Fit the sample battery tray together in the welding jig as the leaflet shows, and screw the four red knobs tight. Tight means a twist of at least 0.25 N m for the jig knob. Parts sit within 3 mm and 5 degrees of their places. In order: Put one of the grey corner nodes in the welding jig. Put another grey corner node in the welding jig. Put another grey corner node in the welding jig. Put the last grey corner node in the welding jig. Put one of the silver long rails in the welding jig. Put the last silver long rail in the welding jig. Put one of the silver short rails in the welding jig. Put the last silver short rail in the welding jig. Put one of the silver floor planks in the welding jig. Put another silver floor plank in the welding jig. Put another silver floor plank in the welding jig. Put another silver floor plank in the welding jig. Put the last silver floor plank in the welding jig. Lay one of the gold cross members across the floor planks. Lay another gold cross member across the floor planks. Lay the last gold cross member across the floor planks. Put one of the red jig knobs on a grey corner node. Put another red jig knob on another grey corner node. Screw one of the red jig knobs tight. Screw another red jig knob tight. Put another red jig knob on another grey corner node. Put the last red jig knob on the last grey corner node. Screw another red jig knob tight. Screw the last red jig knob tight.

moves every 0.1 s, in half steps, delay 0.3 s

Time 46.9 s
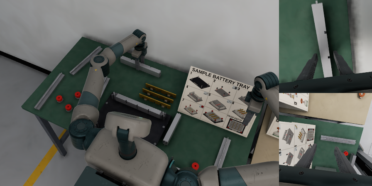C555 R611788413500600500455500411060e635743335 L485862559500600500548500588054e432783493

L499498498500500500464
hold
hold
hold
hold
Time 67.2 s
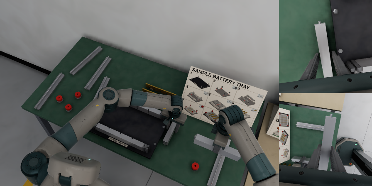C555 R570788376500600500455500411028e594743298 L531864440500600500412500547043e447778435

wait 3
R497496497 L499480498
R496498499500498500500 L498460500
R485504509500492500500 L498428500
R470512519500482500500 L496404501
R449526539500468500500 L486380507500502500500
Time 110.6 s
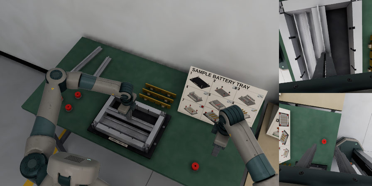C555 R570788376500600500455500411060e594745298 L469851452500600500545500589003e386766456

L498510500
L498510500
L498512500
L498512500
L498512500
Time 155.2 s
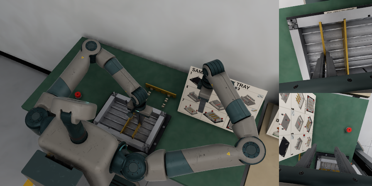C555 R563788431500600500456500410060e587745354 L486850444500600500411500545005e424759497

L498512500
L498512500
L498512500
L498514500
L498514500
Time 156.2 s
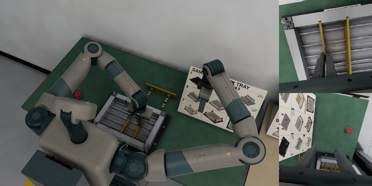C555 R563788431500600500456500410060e587745354 L486856444500600500411500545005e425763498

hold
L498498500500500500517
L498496500
L496490499
L496478499
L498458501500498500500
L504438509500492500500
L519438542500470500500
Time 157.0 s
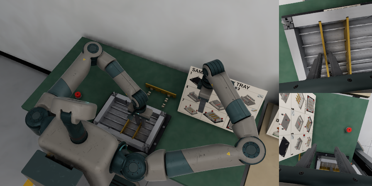C555 R563788431500600500456500410060e587745354 L486856444500600500411500545022e425763498

L535452577500446500500
L546474604500428500500
L552488616500422500500e488496505
L554496616500420498500
L554498616502420499530
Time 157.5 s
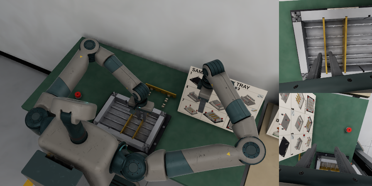C555 R562788431500600500456500410060e587745354 L488846449500600500405500532022e422757498

L554498614502420499500
L554498616502420499500
L554498616502420499500
L554500616502418499500
L554500616502420499500
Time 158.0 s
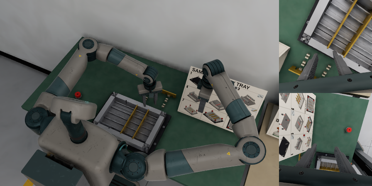C555 R562788431500600500456500410060e587745354 L500845474500600500403500474052e421757499

L550500613502422499500
L544498597502432499500
L533498574502448499500
L519498542502468499500
L507498520
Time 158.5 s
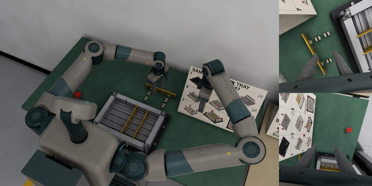C555 R563788431500600500456500410060e587745354 L512845499500600499435499424052e429761496

hold
hold
hold
L498516500500500500480
L496538499
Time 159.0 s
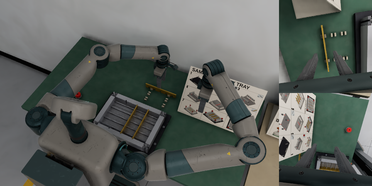C555 R563788431500600500456500410060e587745354 L517845509500600500455500411052e434763492

L496562499
L496572499
L499568498
L499556498
L497540497
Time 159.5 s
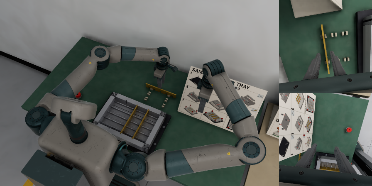C555 R563788431500600500456500410060e587745354 L517850509500600500455500411032e435767492

L496528499
hold
hold
hold
L499498498500502500468
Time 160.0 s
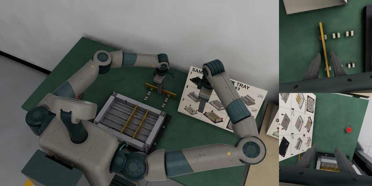C555 R563788431500600500456500410060e587745354 L517862509500600500455500411032e436774491

hold
hold
hold
hold
hold
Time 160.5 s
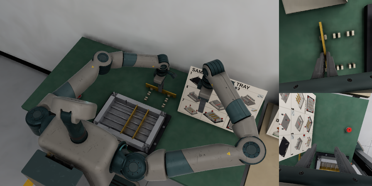C555 R562788431500600500456500410060e587745354 L517863509500600500455500411005e436775491

L496480499
L496460499
L498430500
L493412494500502500500
L467408475500520500500
L435418453500542500500
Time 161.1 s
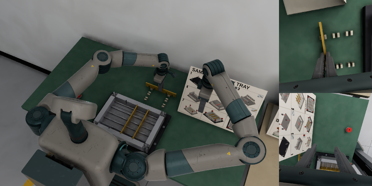C555 R563789431500600500456500410060e587745354 L517859509500600500454500411005e436773492

L406442431500562500500
L388466419498574500500
L380484411498580501500
L379490408498582501500e405474532
L379492406497584503500e413480526
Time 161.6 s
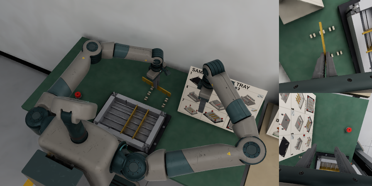C555 R562788431500600500456500410060e587745354 L507843501501600501434501425005e425760497

L379490408497584503500e419484521
L377492408497584503500e419490519
L377492408500582502500e422490516
L377494408500582502500e427492513
L380496411500582502500e436494509
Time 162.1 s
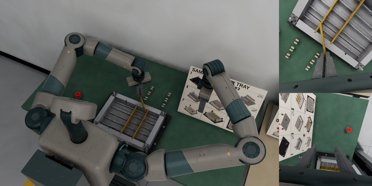C555 R563788431500600500456500410060e587745354 L482841483500600501403501476005e404754505

L394504420498572501500e449502506
L413512435498558501500
L443524457498538501500
L467532475498522501500
L484526488500510502500
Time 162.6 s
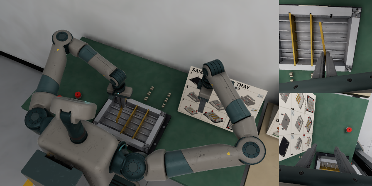C555 R562788431500600500456500410060e587745354 L458841465501600501405500532005e388752508

hold
hold
hold
hold
hold
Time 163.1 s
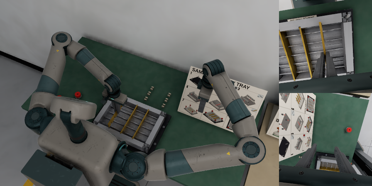C555 R563789432500600500456500410060e587745354 L452845460500600500411500545005e386756508

L499500498496500501500
L497502497
L497506497496500501500
L497510497
L498510500
L500506502
